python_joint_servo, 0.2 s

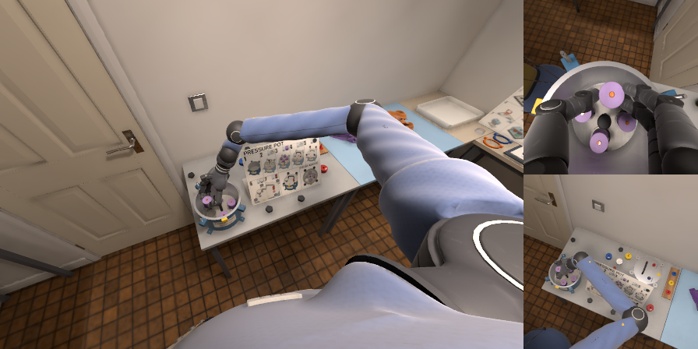R joints 71 34 -93 103 -54 0 139, 658 47 140, -12 51 -85, 97 25 1, 33, tips 0 -28 176, 15 27 178, -15 27 178. Torso joints 870. Base. Head -19 50. Camera 130 -32 900, 60 -20 -77, -33 -95 0
arm.servo_j([1.232, 0.590, -1.625, 1.802, -0.951, 0.004, 2.434])
arm.gripper.move(0.033)
arm.move_thumb(0.000, -0.028, 0.176)
arm.move_index(0.015, 0.027, 0.178)
arm.move_middle(-0.015, 0.027, 0.178)
torso.move(0.870)
base.move(0.000, 0.000, 0.000)
head.move(-0.331, 0.878)

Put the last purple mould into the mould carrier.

arm.servo_j([1.189, 0.567, -1.658, 1.748, -0.903, -0.013, 2.383])
arm.gripper.move(0.018)
arm.move_thumb(0.000, -0.013, 0.171)
arm.move_index(0.015, 0.014, 0.174)
arm.move_middle(-0.015, 0.014, 0.174)
torso.move(0.871)
base.move(0.000, 0.000, -0.001)
head.move(-0.330, 0.878)
